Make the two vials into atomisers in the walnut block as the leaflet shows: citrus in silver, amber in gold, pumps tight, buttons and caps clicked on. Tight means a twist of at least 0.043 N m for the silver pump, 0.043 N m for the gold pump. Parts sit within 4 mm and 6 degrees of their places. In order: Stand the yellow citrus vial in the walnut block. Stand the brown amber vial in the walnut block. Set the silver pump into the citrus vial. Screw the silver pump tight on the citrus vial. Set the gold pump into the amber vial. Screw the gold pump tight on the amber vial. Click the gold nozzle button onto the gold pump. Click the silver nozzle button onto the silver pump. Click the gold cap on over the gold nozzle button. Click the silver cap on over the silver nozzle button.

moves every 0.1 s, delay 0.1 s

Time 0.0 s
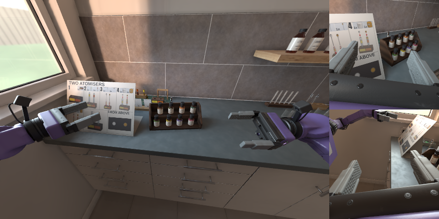C534 R558563314400507507504472596094e632592236 L432559337562507578578510438094e366588224 E496534

hold
R500498500 L500498500
R500494500e500494500 L500494500e500494500
R500487500e500487500 L500487500e500487500
R500479500e500479500 L500479500e500479500
R500472499e500474501 L500472500e500474501
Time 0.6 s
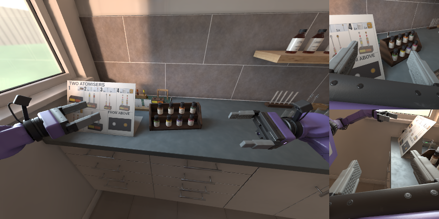C534 R558562314400507507504472596094e632591236 L432558337562507578578510438094e365587224 E496534

R500467499e500471501 L500467500e500470501
R500467500e500469501 L500467500e500469501
R500468500e500469501 L500468500e500469500
R500469500e500469500 L500469500e500470500
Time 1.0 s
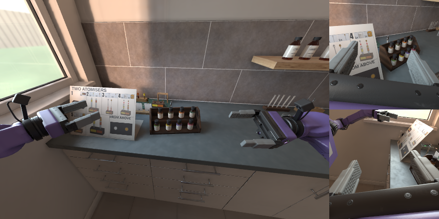C534 R558561314400507507504472596094e632591237 L432557337562507578578510438094e365587225 E496534

R500470500e500470500 L500469500e500470500
R500471500e500470500 L500470500e500470499
R500470500e500470500 L500471500e500470499
R500470500e500470500 L500470500e500470499
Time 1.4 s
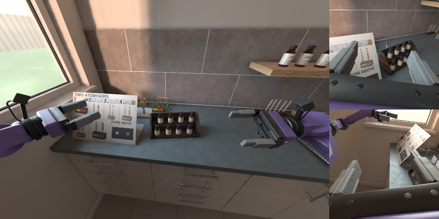C534 R558561314400507507504472596094e632591237 L432557337562507578578510438094e365587225 E496534

R500470500e500470500 L500470499e500470500
R500471500e500471500 L500471499e500472500
R500472500e500472500 L500472500e500472500
R500472500e500472500 L500472500e500472500
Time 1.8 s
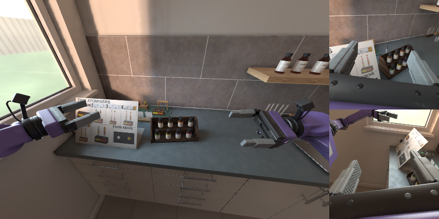C534 R558561314400507507504472596094e632592237 L432557337562507578578510438094e365588225 E496534

R500474500e500473499 L500474500e500472499
R500479500e500475498 L500479500e500476498
R500486499e500482498 L500486500e500483498
Re499492499
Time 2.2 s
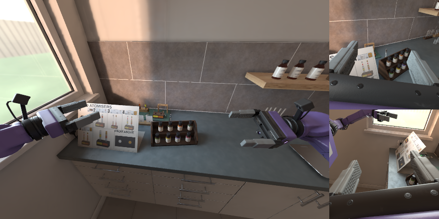C534 R558562314400507507504472596094e632592237 L432557337562507578578510438094e365588225 E496534

hold
hold
hold
hold
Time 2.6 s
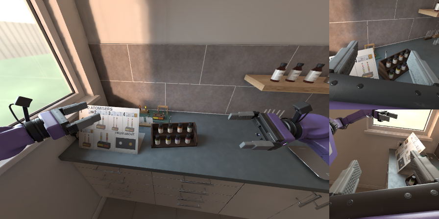C534 R558563314400507507504472596094e632593236 L432559337562507578578510438094e365588224 E496534

R500499500 L503494495502501500500
L508487490504502501500
L517474479508505502500
L526462470511507503500
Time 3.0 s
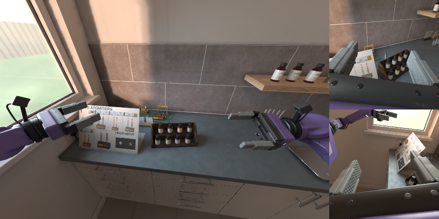C534 R558563314400507507504472596094e632593236 L434556335563505577577513437094e366589224 E496534

L533452462515509504500
L537447457517509504500
L538444455518509504500
L538443454519509503500
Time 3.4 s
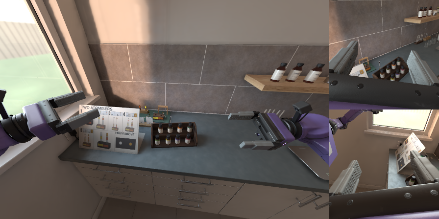C534 R558563314400507507504472596094e632593236 L445539321570494571569528434094e365588225 E496534

Re500500501 L538444455519509503500e498479506
L536447456519509502500
L532453461516507502500
L527460467514506501500
